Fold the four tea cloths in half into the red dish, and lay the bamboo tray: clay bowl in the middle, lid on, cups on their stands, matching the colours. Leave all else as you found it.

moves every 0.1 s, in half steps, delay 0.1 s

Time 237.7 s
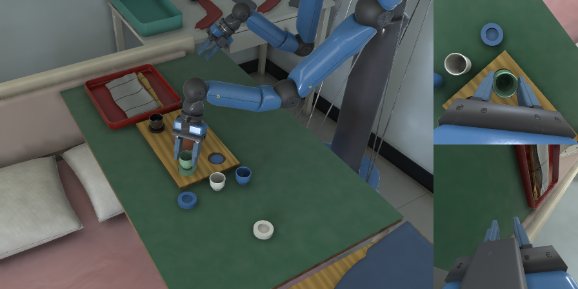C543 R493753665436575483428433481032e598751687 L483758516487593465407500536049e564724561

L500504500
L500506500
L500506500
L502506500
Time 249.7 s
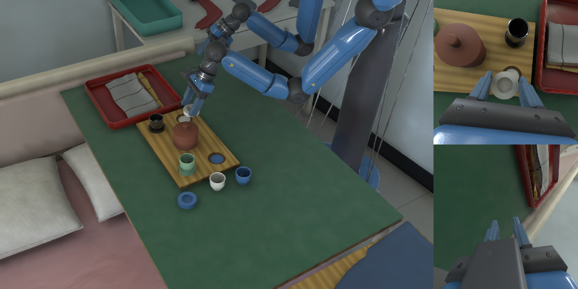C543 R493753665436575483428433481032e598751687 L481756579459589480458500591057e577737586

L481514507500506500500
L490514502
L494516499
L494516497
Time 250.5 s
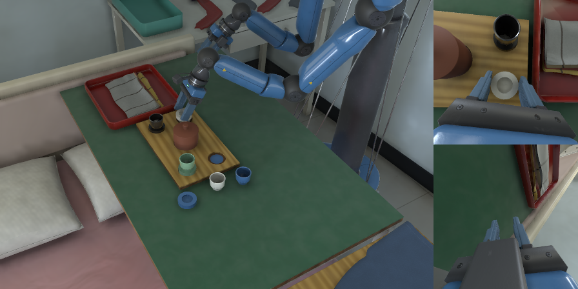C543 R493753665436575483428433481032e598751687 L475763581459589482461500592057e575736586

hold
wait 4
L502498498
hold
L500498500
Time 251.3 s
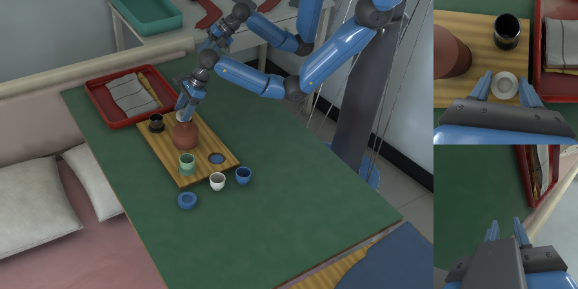C543 R493753665436575483428433481032e598751687 L475763581459589482461500592057e575736586

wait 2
L502500500
L502502500
L502504500
L502504500
L502504500
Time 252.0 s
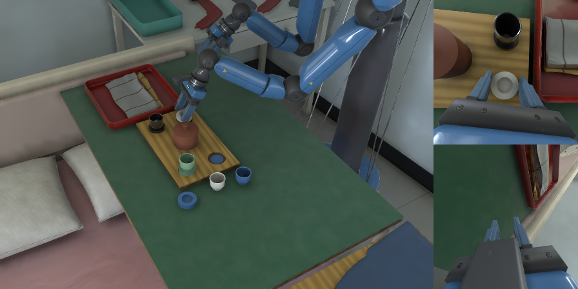C543 R493753665436575483428433481032e598751687 L475764581459589482461501592057e575736586

L500506500
L500506500
L500504500
L500504500
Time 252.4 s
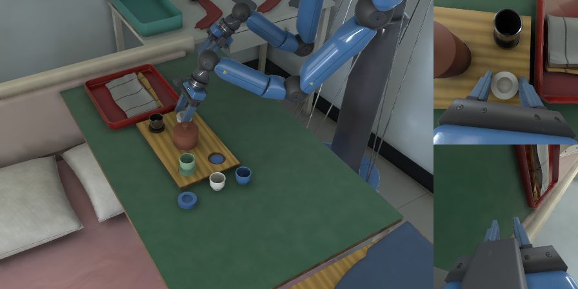C543 R493753665436575483428433481032e598751687 L475765581459589482461501592057e576736586

L500504500
L502502500
L502502500
hold
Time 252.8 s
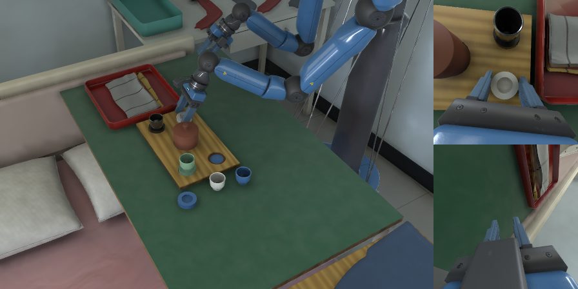C543 R493753665436575483428433481032e598751687 L475766581459589482461500592057e576737586

hold
L500502500500502500514
L500500500
L500500500500500500500
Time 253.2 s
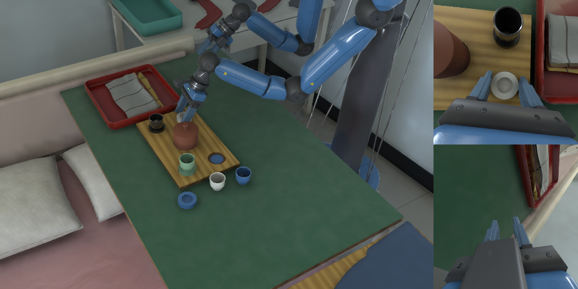C543 R493753665435574483428433481032e598751687 L475766581458589483462500592057e576737586

L500498500
L500490500
L500482500
L500474500
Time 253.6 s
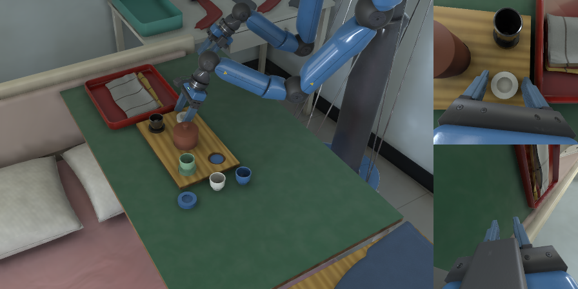C543 R493753665436575483428433481032e598751687 L475765581458589483462500592071e576737586

L500470500
L500470500
L500472500
L500476500
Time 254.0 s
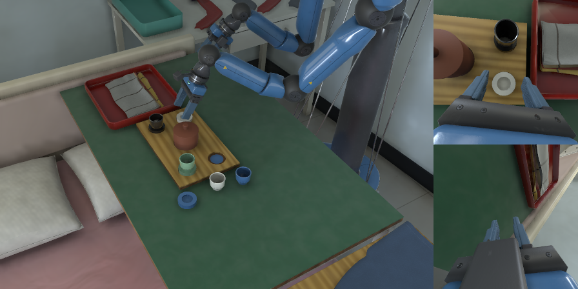C543 R493753665436575483428433481032e598751687 L475759581458589483462500592071e575736586

L500480500
L500488500
hold
hold
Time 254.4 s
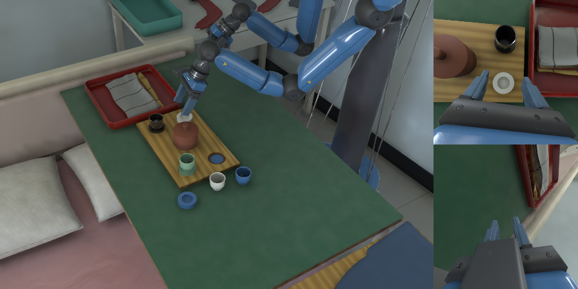C543 R493753665436575483428433481032e598751687 L475755581458589483462500592071e573735586

hold
L509498495500498500500
L518496491
L522494489500496500500
L524494488500494500500
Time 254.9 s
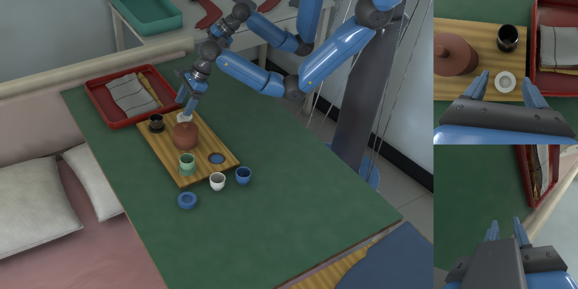C543 R493753665436575483428433481032e598751687 L477755580458589482461500592071e575736586

L527494484500494500500
L527494482500496500500
L529492480500494500500
L532494477500494500500
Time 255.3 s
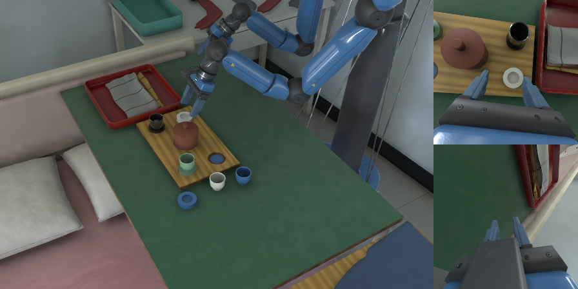C543 R493753665436575483428433481032e598751687 L483754577459589481457500590071e578738585

L533494473500494500500
L533494471500492498500
L531492468500492498500
L530494466500492500500
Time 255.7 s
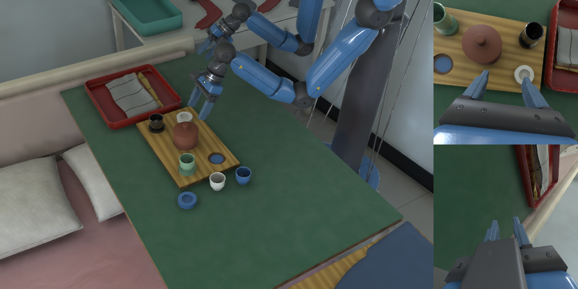C543 R493753665436575483428433481032e598751687 L490752571460589479453500588071e583740583

L528498462500492500500
L527498458498490500500
L527498454498490500500
L526498449500490500497
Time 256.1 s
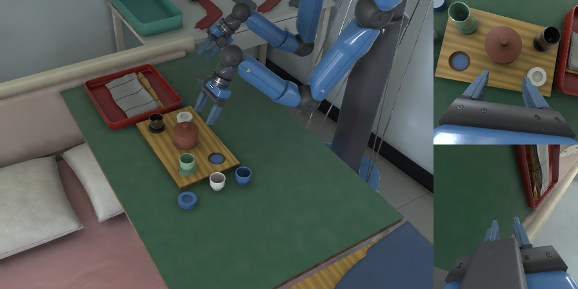C543 R493753665436575483428433481032e598751687 L496751562461589476447500585071e586742580

L525498445500490500500
L525498443500490500500
L525498441500490500500
L523498441500490500500
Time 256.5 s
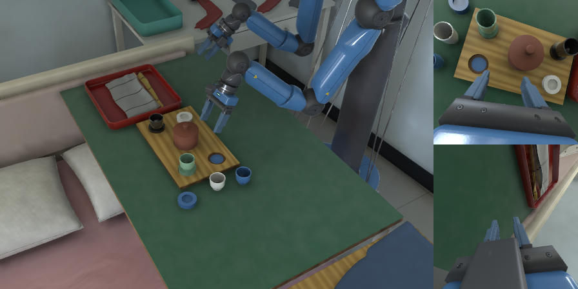C543 R493753665436575483428433481032e598751687 L502751550463589473441500580068e589743577

L521498443500490500500
L519500442498490498500
L517500444498490498500
L515498446500490500500
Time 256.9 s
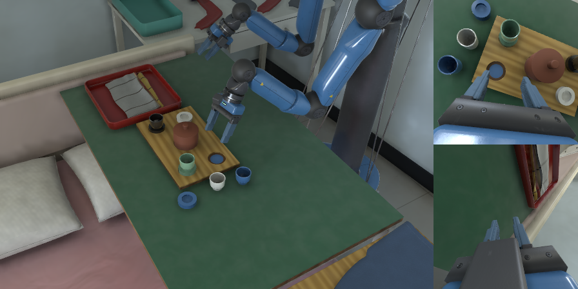C543 R493753665435575483428433481032e598751687 L507751537466589471435500576068e591744573

L512500449500492502500
L510502451500494500500
L507502453500494500500
L503504454498494500500
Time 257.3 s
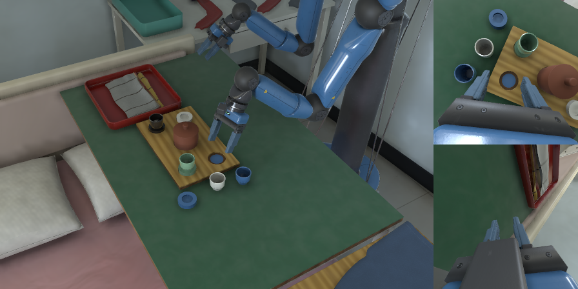C543 R493753665435575483428433481032e598751687 L510751526468589469430500572068e591743569

L499506455498496500500
L497508455500496500500
L497508457500494500500
L494508461
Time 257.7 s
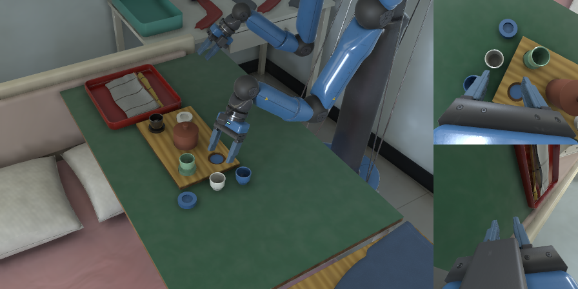C543 R493753665436575483428433481032e598751687 L510753515469589467428500569068e589742565

L494508463500496500500
L491506466
L493506469500496500500
L492506470
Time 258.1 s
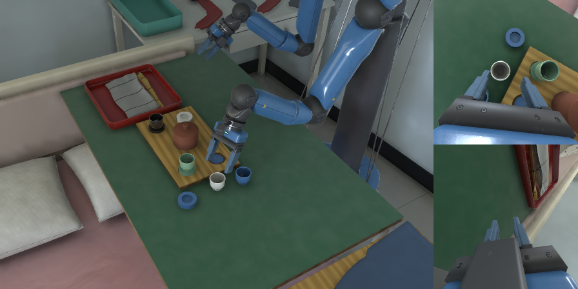C543 R493753665436575483428433481032e598751687 L508755507470589466425500567068e587740561

L494506475500498502500
L495506481500498500500
L498502490498498500500
hold
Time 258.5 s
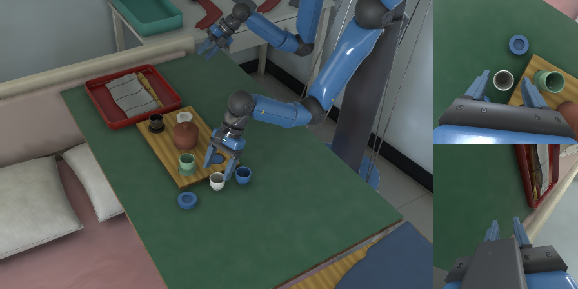C543 R493753665436575483428433481032e598751687 L507756501471589466424500565068e586738558

hold
hold
L500504500
L500508500
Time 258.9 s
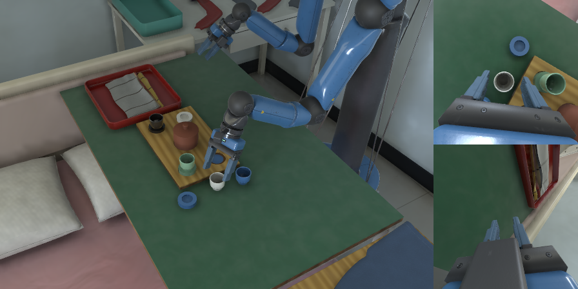C543 R493753665436575483428433481032e598751687 L507756501471589465424500565068e586739559

L500512500
L500514500
L500516500
L502518500
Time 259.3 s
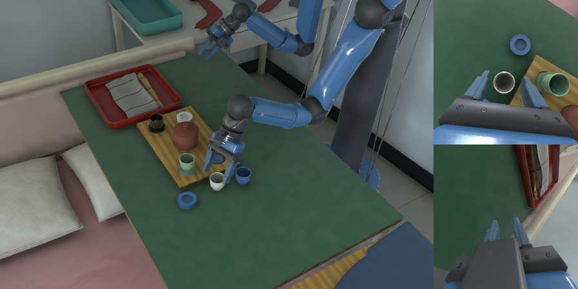C543 R493753665436575483428433481032e598751687 L507759501471589465424500565068e586739559

L502518500
L500516500
L500514500
L500514500
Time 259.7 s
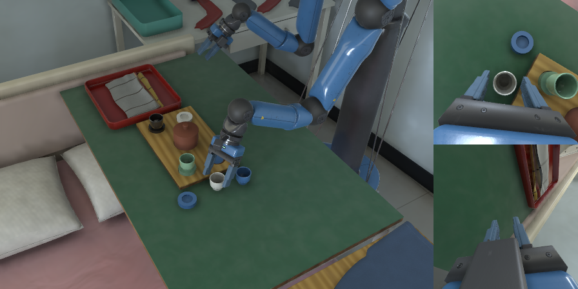C543 R493753665436575483428433481032e598751687 L507763501471589465424500565068e588740560

L500512500
L500508500
L500504500
hold
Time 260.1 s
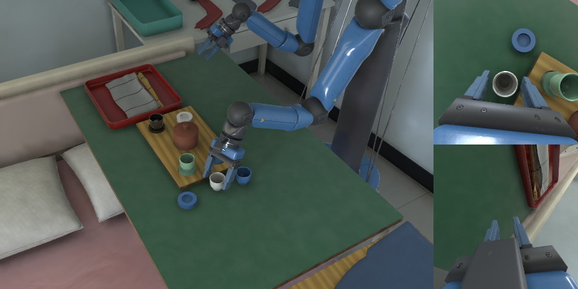C543 R493753665436575483428433481032e598751687 L507766501471589465424500565068e588740560

hold
L500500500500500500495
hold
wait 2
L502498500500500500495
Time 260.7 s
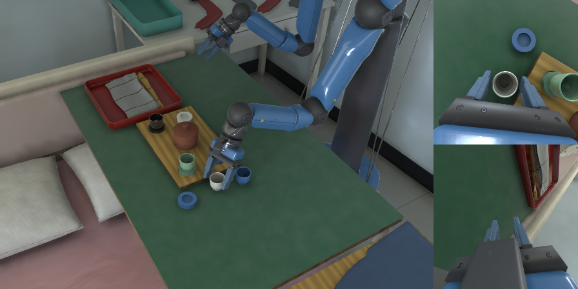C543 R493753665436575483428433481032e598751687 L507766501471589465424500565063e588740560

hold
L500500500500500500495
hold
L500498500500500500495
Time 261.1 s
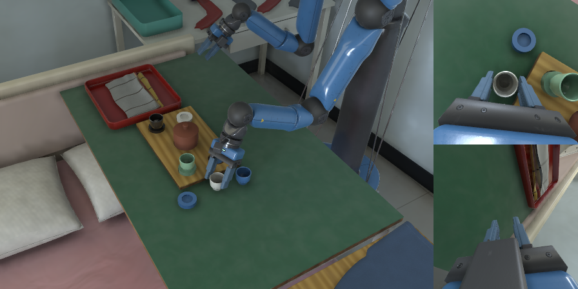C543 R493753665436575483428433481032e598751687 L507766501471589465424500565053e588740560

hold
L500498500500500500495
hold
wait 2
L500490500
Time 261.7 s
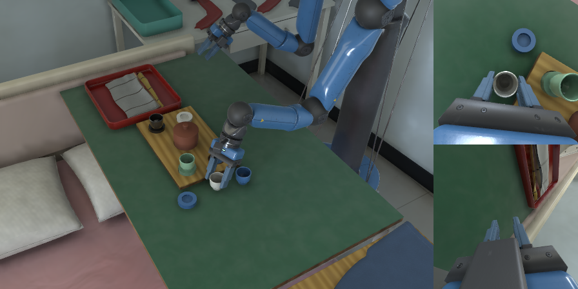C543 R493753665436575483428433481032e598751687 L507766501471589465424501565049e588740560

L500480502
L502474502
L502472502
L502474502
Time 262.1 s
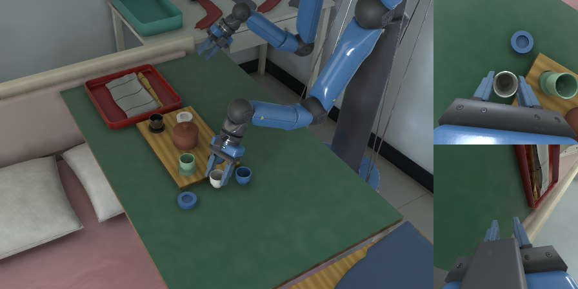C543 R493753665436575483428433481032e598751687 L507762501471589465424500565049e587740560

L501476506500502500500
L503476519500504500500
L507476533500506500500
L512478551500506500500
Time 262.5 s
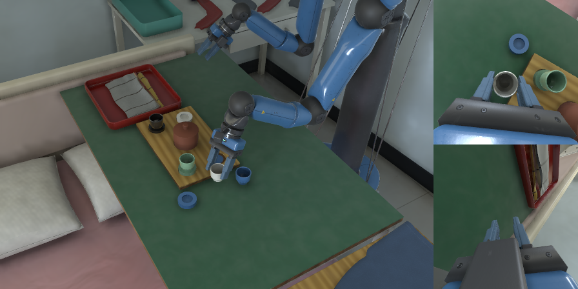C543 R493753665436575483428433481032e598751687 L507756503470589466425500566049e587739560

L512480563500506500500
L510486566502508500500
L507492570502508500500
L504496576500510498500
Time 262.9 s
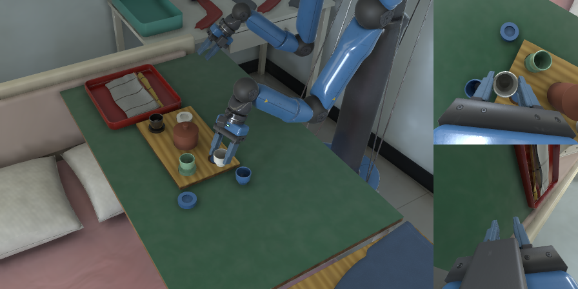C543 R493753665436575483428433481032e598751687 L509752516468589467429500570049e589742565

L502496579500510498500
L497498583500510500500
L491498586500512500500
L481500582502512500500
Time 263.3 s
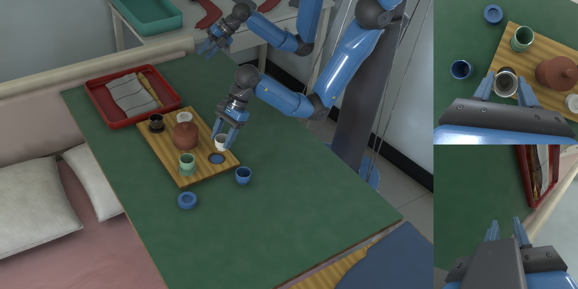C543 R493753665436575483428433481032e598751687 L510752534466589470434500575049e593744572

L472498577502512500500
L467498572500514500500
L463500569500514500500
L461500569502514500500
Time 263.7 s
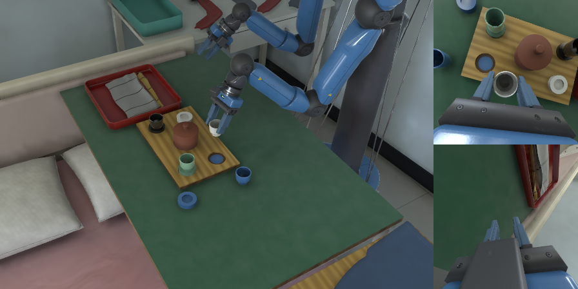C543 R493753665436575483428433481032e598751687 L504751551464589473441501581049e591744577

L461498567502514500500
L463498565500514500500
L464500561500512500500
L457500556500512502500
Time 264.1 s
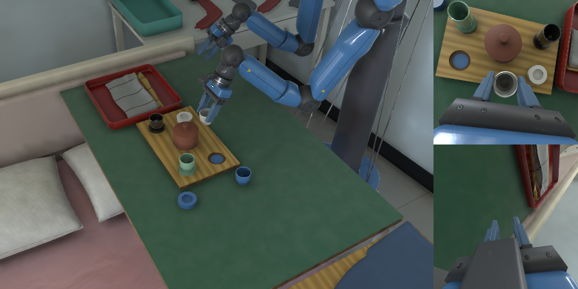C543 R493753665436575483428433481032e598751687 L496752566461589477450501587049e586742581

L450502551500510502500
L449504543502508500500
L450504535502508500500
L459504526500508500500
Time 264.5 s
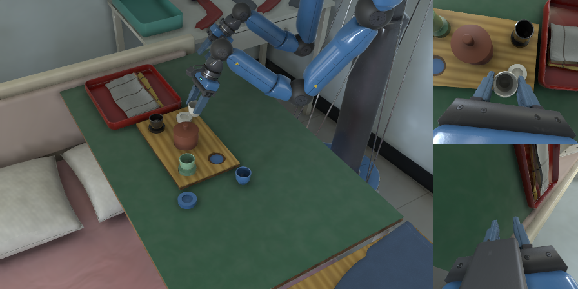C543 R493753665435575483428433481032e598751687 L485752577459589480457500590049e579738585

L469506515500508500500
L479510507
L488512502
L492512501500500502500
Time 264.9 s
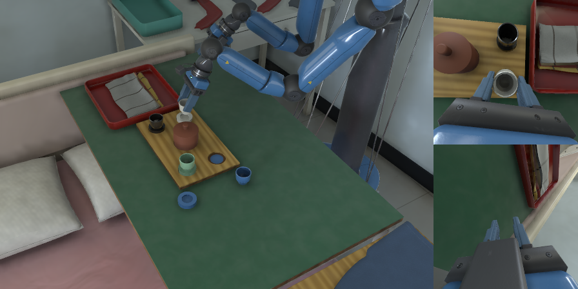C543 R493753665436575483428433481032e598751687 L478754581459589482462500592049e574735586

L494512501
L498508500
hold
hold
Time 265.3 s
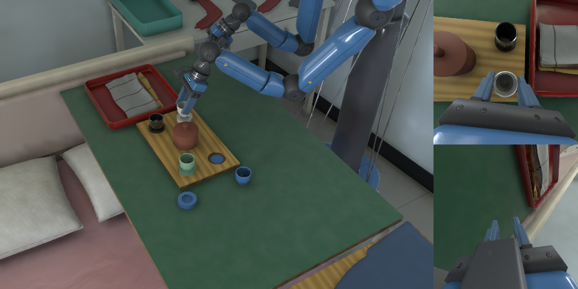C543 R493753665436575483428433481032e598751687 L476757581458589482462500592049e574735586

hold
L502500500
L502502500
L500504500
L500504500
